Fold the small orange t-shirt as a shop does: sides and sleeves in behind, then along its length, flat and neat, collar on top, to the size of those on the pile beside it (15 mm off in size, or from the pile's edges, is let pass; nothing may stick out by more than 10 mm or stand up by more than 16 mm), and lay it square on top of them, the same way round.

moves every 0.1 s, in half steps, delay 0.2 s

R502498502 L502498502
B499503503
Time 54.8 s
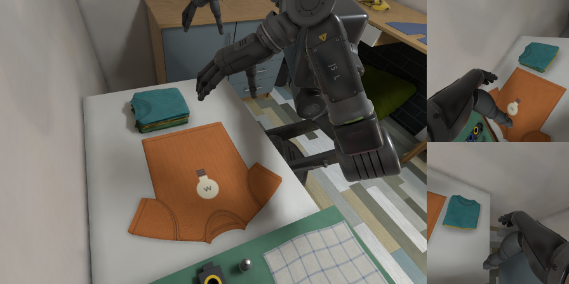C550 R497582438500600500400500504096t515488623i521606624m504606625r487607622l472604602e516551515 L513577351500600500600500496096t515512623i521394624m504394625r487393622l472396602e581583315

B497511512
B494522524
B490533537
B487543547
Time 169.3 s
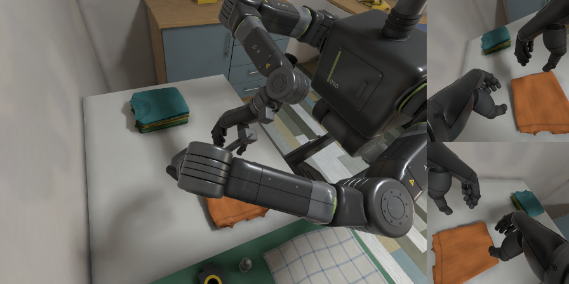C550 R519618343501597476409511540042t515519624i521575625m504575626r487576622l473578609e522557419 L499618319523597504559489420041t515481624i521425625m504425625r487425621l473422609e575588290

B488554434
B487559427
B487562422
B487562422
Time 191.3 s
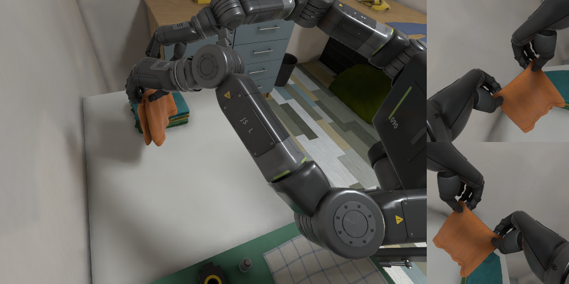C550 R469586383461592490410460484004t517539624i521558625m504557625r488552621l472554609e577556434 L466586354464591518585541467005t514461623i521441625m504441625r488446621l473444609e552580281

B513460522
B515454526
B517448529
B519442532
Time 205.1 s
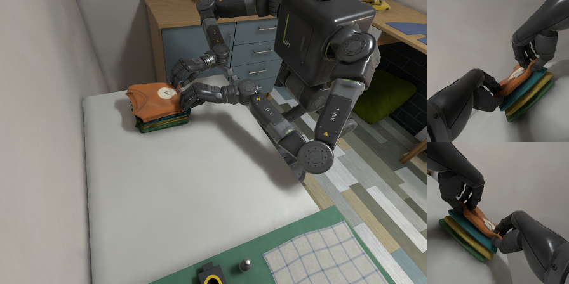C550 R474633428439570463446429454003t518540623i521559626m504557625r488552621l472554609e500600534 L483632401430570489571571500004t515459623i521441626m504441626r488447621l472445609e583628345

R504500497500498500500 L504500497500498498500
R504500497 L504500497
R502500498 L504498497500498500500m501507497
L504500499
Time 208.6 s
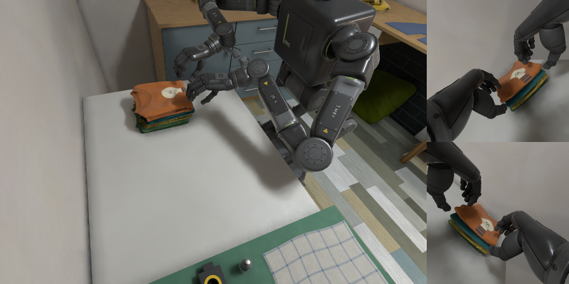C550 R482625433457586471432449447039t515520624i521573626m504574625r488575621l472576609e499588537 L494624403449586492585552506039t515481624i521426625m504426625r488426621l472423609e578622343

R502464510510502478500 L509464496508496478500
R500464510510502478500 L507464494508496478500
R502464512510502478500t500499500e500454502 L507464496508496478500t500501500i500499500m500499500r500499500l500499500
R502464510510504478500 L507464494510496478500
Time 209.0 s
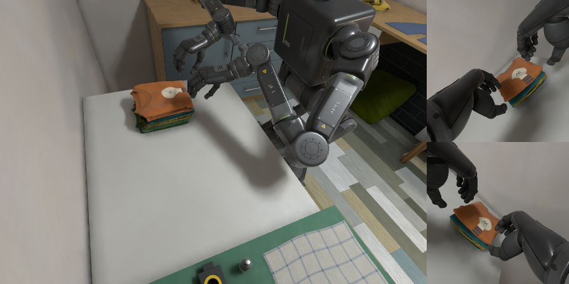C550 R483619435470593478426463445040t515520624i521574626m504574625r488575621l472577609e498580538 L496619402462593496592538510039t515480624i521426625m504426625r488426621l472423609e571616343

R502464508510504478500 L507462494510496478500
R500464508508504478500 L507464494510496478500
R500464508508502480500i500501500r500501500l501501500 L505464495508496480500
R498466509507502482500 L503466495508496480500e476466503
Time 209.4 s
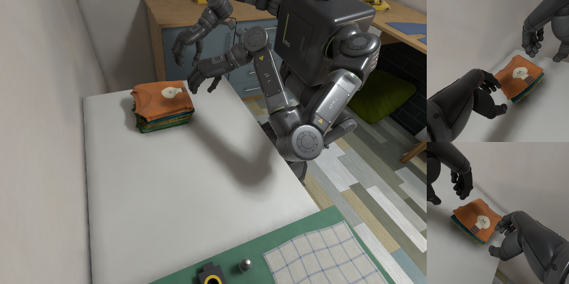C550 R483612438485598485420479445040t515519624i521574626m504575625r488575621l472577609e498572538 L498612401477597501596522514041t515481624i521425625m504425625r488425621l472423609e565611344

R497470507507502482500 L503468493509496482500e479460498
R497470507505504483500 L503470495507496484500e483460495
R499474504505504485500t500499500m500501500 L503474495507496484500m500499500r500499500e487464495
R499474504505502487500 L501474496505496487500e489464496
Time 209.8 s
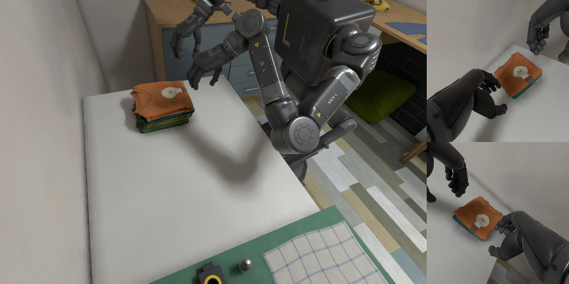C550 R483606439498599489417492445041t515519624i521575626m504575625r488576621l473578609e499567537 L499606401491599506598508518041t515481624i521425625m504425625r488425621l472423609e560604345

R501478504504502489500 L503478495506498489500e493470495
R500486502503502493500 L504486497503498493500
hold
hold
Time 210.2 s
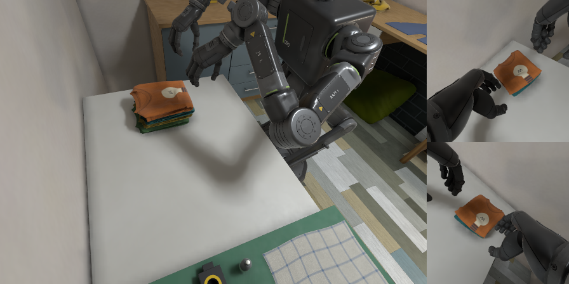C550 R483601440508599492415502447042t515518624i521575626m504575625r488576621l473578609e498565536 L499601400500599510598498520042t515481624i521425625m504424625r488424621l472423609e557597344

hold
R510504500499502504500m500499500 L506498499e507494493
R518510496498502509500t500501500i500499500m501500500r500499500l500499500 L511498496e513490485
R524514495498504511500m500499500 L516498490e518486480
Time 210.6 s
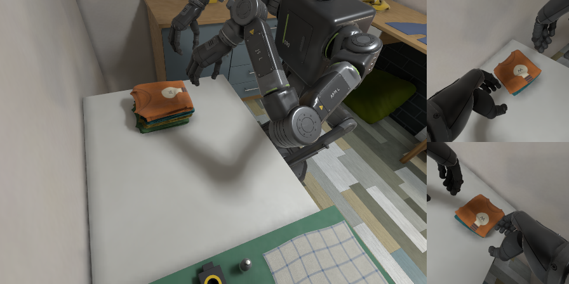C550 R483601440509599493415504447042t515518624i521575626m504575625r488576621l473578609e498564536 L499601400501599511598496521042t515481624i521425625m504424625r488424621l472423609e557597344

R523514493499504513500m499500500 L518498490e518488480
R525516493499504513500t500505500i500497500m500499500 L518500490500502500500e518486480
R525520493499504513500t500501500i500499500m500501500r500499500l500499500 L518500490e520486479
R527520490499506515500t500504500i500497500m500498500 L518498490e522486479
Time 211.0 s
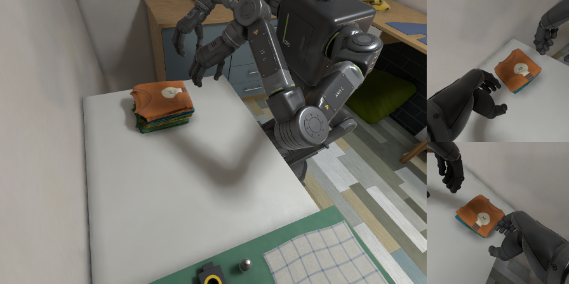C550 R486603439502600491414497449041t515519624i521574626m504575625r488575621l473577609e498565535 L502601398501599510598497521042t515481624i521425625m504424625r488424621l472423609e560594341

R528520488497506515500t500499500i500500499m500498500r500499500l500499500 L520498490498500502500e523486481
R528524488497506515500i500500499r500499500l500499500 L522500489e525486481
R526526488497506515500t500499500i500501500m500499500r500499500l500499500 L524500489498500500500e525488481
R526524486497504515500 L522498487498502500500e523492483
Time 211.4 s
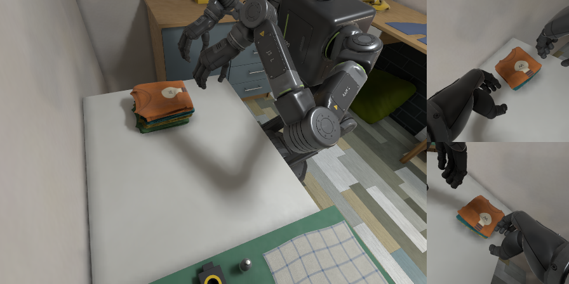C550 R490608437492599490413488452035t515522624i521572625m504573625r488574621l473576609e497566531 L505601396501599510598497520042t515481624i521425625m504424625r488424621l472423609e564591337

R525526485497504515500i500499501m500499500r500499500l500499500 L522500487e523498485
R523530483497506515500t500505499i500499500 L524502487498502500500
R521528481495506515500t500501500 L526500486
R520530479495504513500 L525502485498500500500
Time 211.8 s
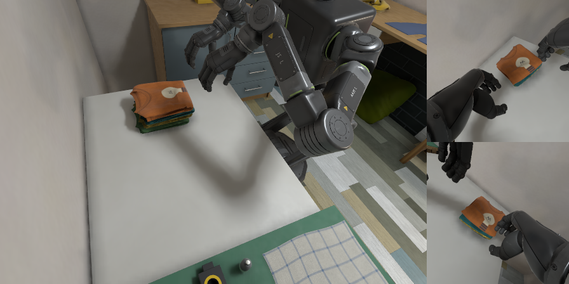C550 R495613434482598489413478456037t515521624i521573625m504572625r488573621l473575609e494568524 L509601393500600509598498519042t515481624i521425625m504424625r488424621l472423609e569590333

R516530478495504513500e494520452 L523500485498500500500
R516532476495504513500t500499500e495520448 L524502487
R515532474495504513500 L524502487496502501500
R515532472494504511500 L524502487
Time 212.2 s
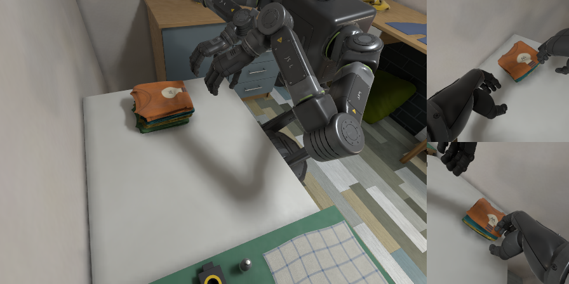C550 R498619430472595486414469460034t515523624i521572625m504572625r488572621l473575609e493573515 L514602390500600508598499519042t515481624i521425625m504424625r488424621l472423609e574590331

R514532470494504511500 L524500487496502501500
R514532470494504511500 L524502487
R515532472494504511500 L522502487496502501500
R511530475496502511500 L522504487
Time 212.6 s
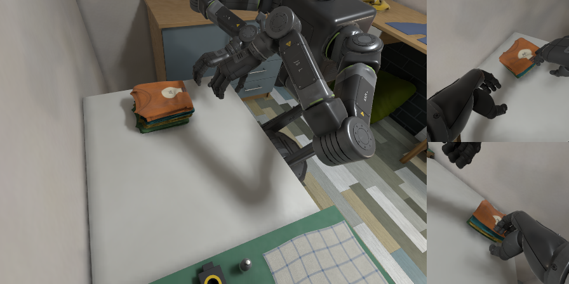C550 R500626424463592484416460463035t515522624i521572625m504572625r488572621l473575609e492578504 L518603387499600506598499518042t515481624i521425625m504424625r488424621l472423609e579590328

R510530480496502511500e506520460 L520504488496500499500
R507530484496502509500 L520504488
R505528487496502509500 L520502488
R502526489495500507500 L520502488498500500500
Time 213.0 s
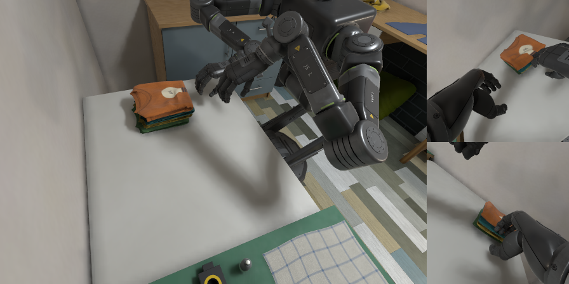C550 R502632419456588482419453466035t515522624i521572625m504572625r488572621l473575609e494584495 L522604384499600504598500517042t515481624i521425625m504424625r488424621l472423609e584590326

R500524492497500507500 L520502488
R494522493497500507500 L518502488496500501500
R490524492497500507500 L518502488
R484520493 L516502490498500498500
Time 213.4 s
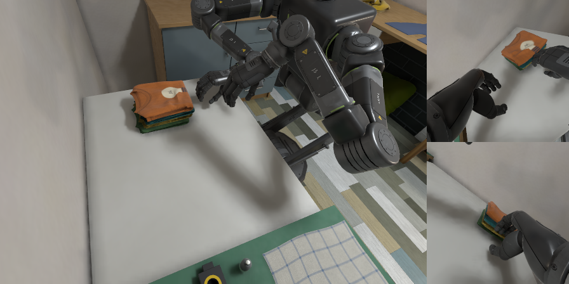C550 R502638416451585480421448468035t515522624i521572625m504572625r488572621l473575609e495588490 L526605381499600502598500517042t515481624i521425625m504424625r488424621l472423609e590590324

R487518495499500504500e501504496 L514502491
R489510496e501498496 L509500496
R493504497
R496498499 L502498502
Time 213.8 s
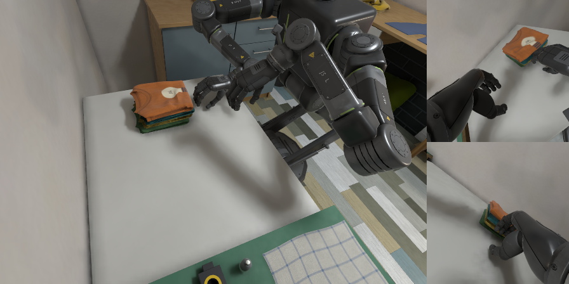C550 R499642414449583479423445469035t515522624i521572625m504572625r488572621l473575609e496591489 L529606378500600501598500518042t515481624i521425625m504424625r488424621l472423609e595589323

R494498501
R494496499
R491496498
R491498498
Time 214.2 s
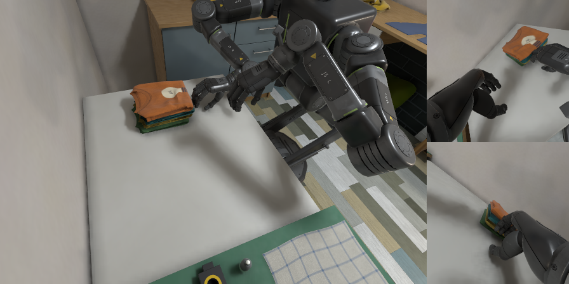C550 R498643413448583479423444469035t515522624i521572625m504572625r488572621l473575609e496590489 L530606378500600501598500518042t515481624i521425625m504424625r488424621l472423609e596589323

R492498500
R492498500
R489498498
R489498498
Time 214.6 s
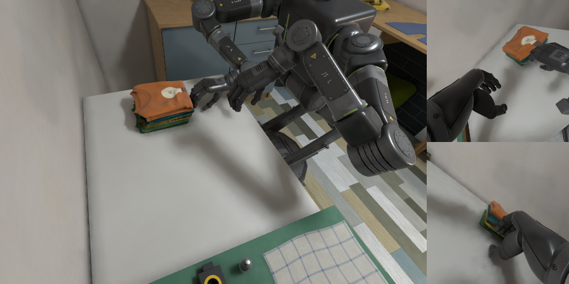C550 R496643413448583479423444469035t515522624i521572625m504571625r488572621l473575609e496590490 L530606378500600501598500518042t515481624i521425625m504424625r488424621l472423609e596589323

R491498498
R491498498m500501500
R491498498m500501501
R492498500
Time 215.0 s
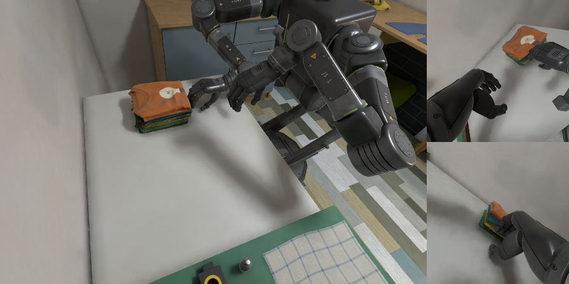C550 R494643412448583479423444469035t515522624i521572625m504571625r488572621l473575609e495590490 L530606378500600501598500518042t515481624i521425625m504424625r488424621l472423609e596589323

R494498499m500502501
R494498499
hold
R505496505m500501500e500494498
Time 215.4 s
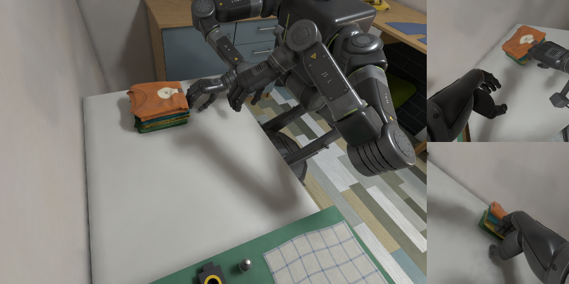C550 R493643411448583479423444469035t515522624i521572625m504572626r488572621l473575609e495590490 L530606378500600501598500518042t515481624i521425625m504424625r488424621l472423609e596589323

R516494509e499494496
R521492512500500498500
R521492512501500496500m500499499
R515486513501500496500
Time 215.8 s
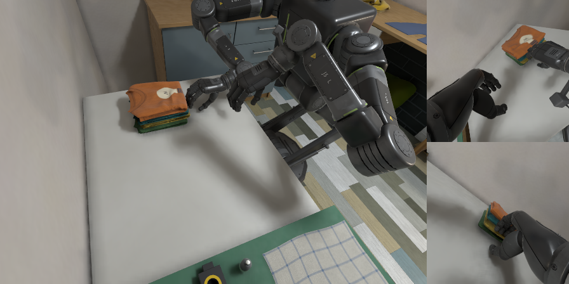C550 R493643412448583479423444469036t515522624i521572625m504573626r488572621l473575609e495589490 L530606378500600501598500518042t515481624i521425625m504424625r488424621l472423609e596589323

R510482510501500496500m500499500
R506476509503500493500
R504472507504500491500
R502466508504500491500
